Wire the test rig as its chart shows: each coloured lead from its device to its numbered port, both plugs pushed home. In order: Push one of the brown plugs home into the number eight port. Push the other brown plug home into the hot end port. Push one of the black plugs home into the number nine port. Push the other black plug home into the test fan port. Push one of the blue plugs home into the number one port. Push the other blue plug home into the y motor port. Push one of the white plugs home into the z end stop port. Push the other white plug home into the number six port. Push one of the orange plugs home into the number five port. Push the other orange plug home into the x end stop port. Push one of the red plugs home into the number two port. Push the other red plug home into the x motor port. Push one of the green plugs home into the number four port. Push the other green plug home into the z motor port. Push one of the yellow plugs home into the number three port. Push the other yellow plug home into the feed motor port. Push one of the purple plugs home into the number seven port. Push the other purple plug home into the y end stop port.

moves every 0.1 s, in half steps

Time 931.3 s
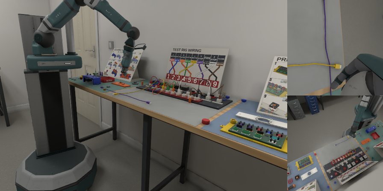C515 R472536531482576562472557423012t515528624i515566625m506543574e411431529

R454496507499512531500
R463498507499510525500
R472500505498508518500
R486500502498504510500
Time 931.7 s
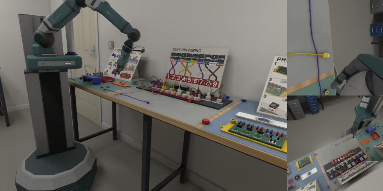C515 R465536532474573563458550424012t515528624i515566625m506543574e412433529

R494500500
hold
hold
B503500500
B510500500
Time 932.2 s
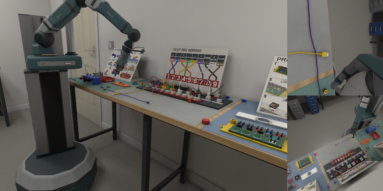C515 R465536531474573563458550424012t515528624i515566625m506543574e413433529

R500500500 B522500500
B534500500
B544500500
B553500500
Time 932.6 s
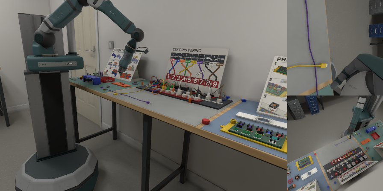C515 R471536521474573563458550424012t515528624i515566625m506543574e419433518

B561500500
B566500500
B569500500
B570500500
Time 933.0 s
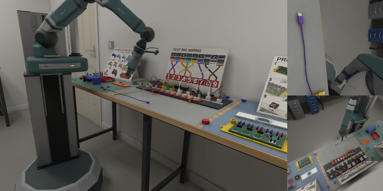C515 R486536499474573563458550424012t515528624i515566625m506543574e433433496

B570500500
B567500500
B562500500
B554500500
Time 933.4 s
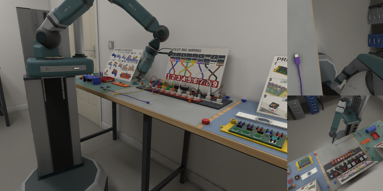C515 R501536476474573563458550424012t515528624i515566625m506543574e448433473

B545500500
R499498501500500500500 B535500500
B524500500
B512500500
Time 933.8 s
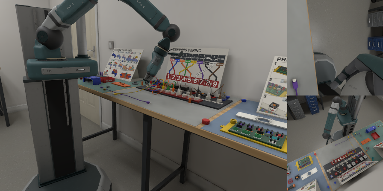C515 R509536462474573563458550424012t515528624i515566625m506543574e457433460

B507500505
B512500517
B524501534
R503502500 B536502550
